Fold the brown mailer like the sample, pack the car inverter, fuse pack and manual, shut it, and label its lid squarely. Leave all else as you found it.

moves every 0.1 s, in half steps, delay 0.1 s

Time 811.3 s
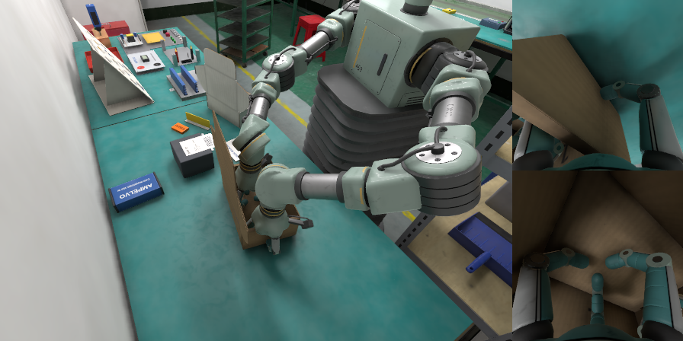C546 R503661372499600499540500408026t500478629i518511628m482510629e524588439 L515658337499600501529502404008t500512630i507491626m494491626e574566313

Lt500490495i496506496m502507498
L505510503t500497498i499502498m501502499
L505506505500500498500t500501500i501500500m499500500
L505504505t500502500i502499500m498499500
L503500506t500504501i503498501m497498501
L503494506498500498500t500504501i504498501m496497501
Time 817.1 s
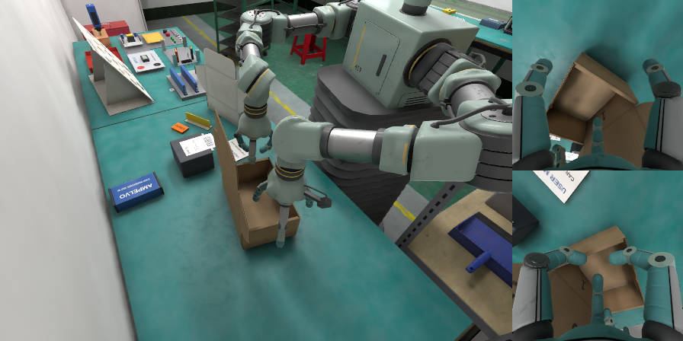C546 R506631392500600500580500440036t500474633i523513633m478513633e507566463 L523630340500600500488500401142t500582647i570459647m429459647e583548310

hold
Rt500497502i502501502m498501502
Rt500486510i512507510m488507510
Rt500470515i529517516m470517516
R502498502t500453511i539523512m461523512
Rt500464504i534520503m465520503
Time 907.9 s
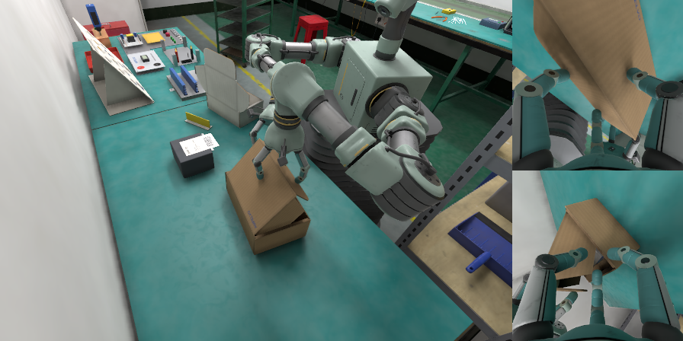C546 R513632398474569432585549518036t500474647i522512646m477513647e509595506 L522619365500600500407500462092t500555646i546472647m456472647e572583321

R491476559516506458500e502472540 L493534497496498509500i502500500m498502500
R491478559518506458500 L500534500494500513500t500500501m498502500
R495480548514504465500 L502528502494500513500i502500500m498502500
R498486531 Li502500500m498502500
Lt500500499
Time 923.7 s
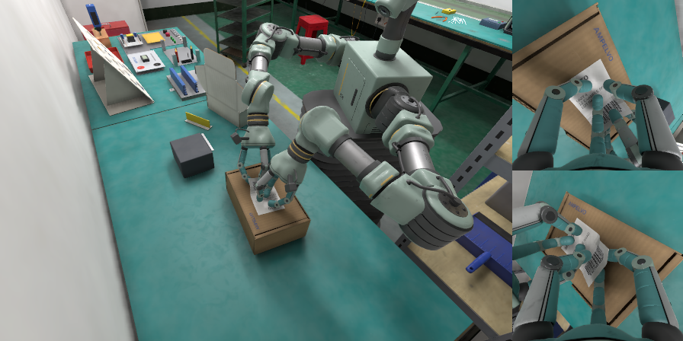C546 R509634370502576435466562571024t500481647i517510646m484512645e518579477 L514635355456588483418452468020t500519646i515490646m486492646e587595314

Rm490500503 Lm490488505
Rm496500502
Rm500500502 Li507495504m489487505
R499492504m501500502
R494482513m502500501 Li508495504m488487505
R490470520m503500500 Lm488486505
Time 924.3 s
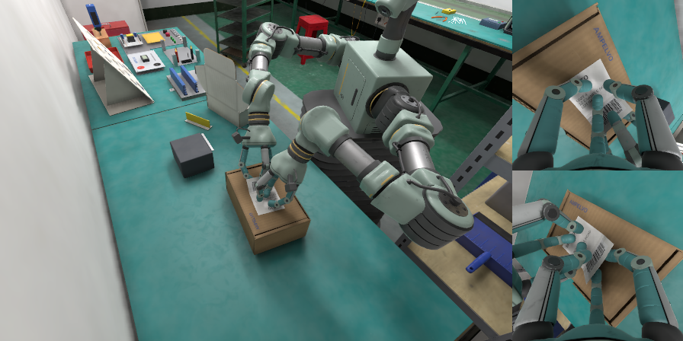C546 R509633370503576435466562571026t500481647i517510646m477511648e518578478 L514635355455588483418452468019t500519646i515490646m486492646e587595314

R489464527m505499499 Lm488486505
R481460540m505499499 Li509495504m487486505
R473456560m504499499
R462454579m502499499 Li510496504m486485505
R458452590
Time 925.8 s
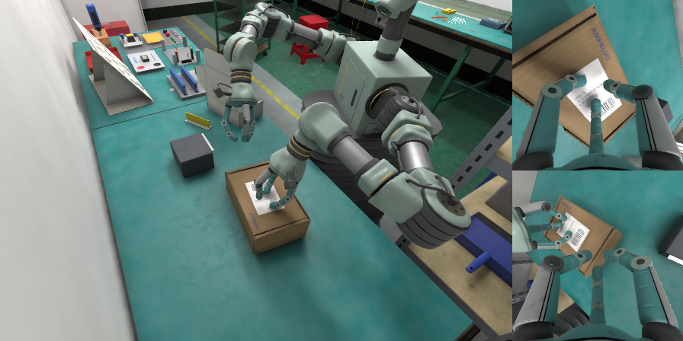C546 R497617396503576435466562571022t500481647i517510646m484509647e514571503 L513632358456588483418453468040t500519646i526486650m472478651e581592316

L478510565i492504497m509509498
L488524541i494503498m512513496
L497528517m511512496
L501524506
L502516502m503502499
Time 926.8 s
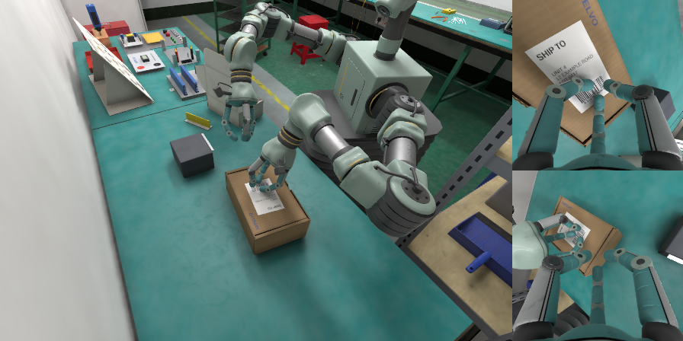C546 R496617396503576435466562571022t500481647i517510646m484509647e514571502 L509634367456588483418453468020t500519646i516491646m485491646e573592319

L517436470i500499500m499499500
L514456479i500501499m499500500
L506480491i500501500m499501500
hold
hold
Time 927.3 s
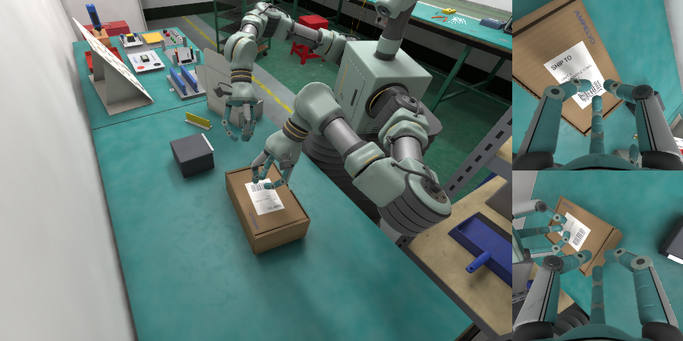C546 R497617396503576435466562571022t500481647i517510646m484509647e514571503 L511626363456588483418453468022t500519646i516490647m484490646e577589318

hold
Rt500495500i504502501m496503500 L519484462t500505500i504498500m496498500
Rt500486500i511506501m488507500 L536470422500498500500t500514500i512494500m488493500
Ri511507500 L549460385t500518500i516491500m484491500
Ri508505500 L553456376
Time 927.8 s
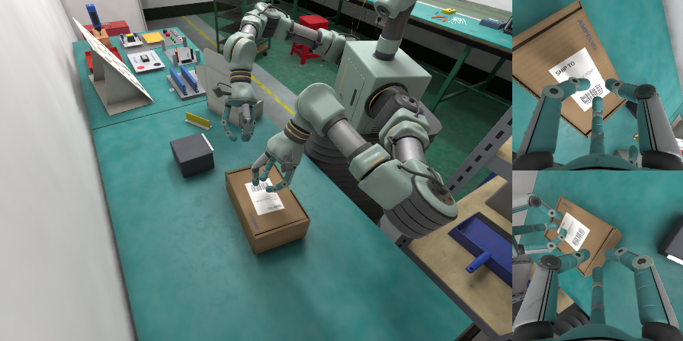C546 R496617397503576435466562571038t500472647i523513647m477513647e514571503 L514623356456588483418453468039t500528647i523487647m477487646e587591315

L553456374
L550458382
L536470415
L522482455
hold
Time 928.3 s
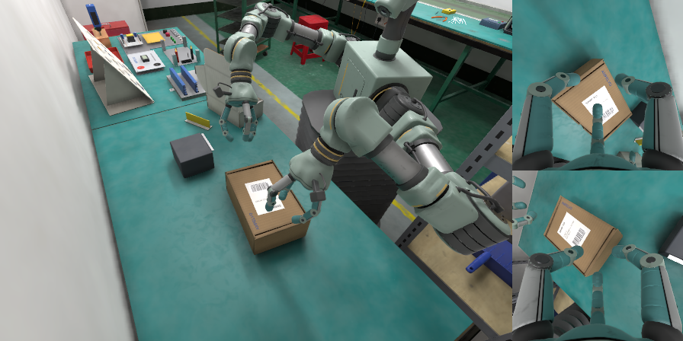C546 R497617396503576435466562571049t500467647i528516647m472516647e514571503 L523616332456588483418453467060t500538647i533481647m467481647e604595312

hold
hold
hold
hold
hold
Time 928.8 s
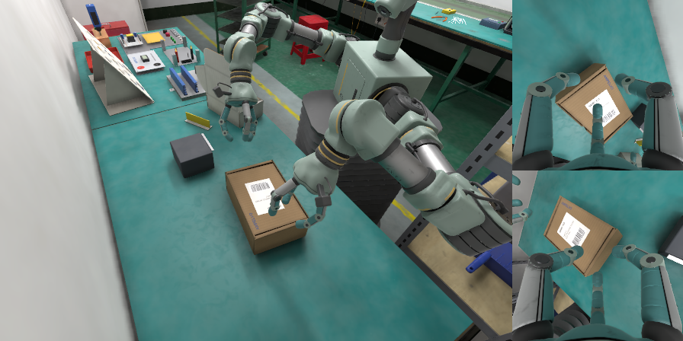C546 R496617396503576435466562571049t500467647i528517647m472516647e514571503 L524616331457588483418453467060t500538647i533481647m467481647e604595312

hold
hold
hold
hold
hold
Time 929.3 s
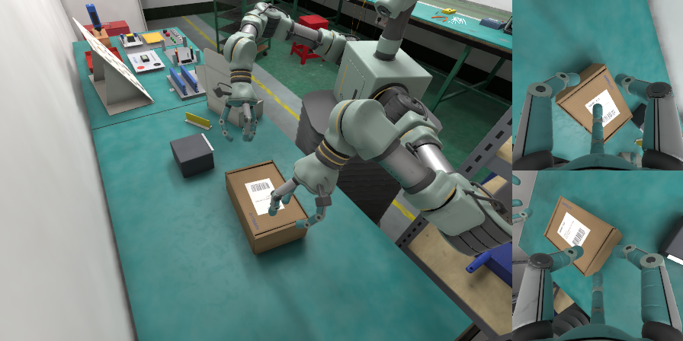C546 R496617396503576435466562571049t500467647i528517647m472516647e514571503 L524616332457588483418453467060t500538647i533481647m467481647e604595312

done
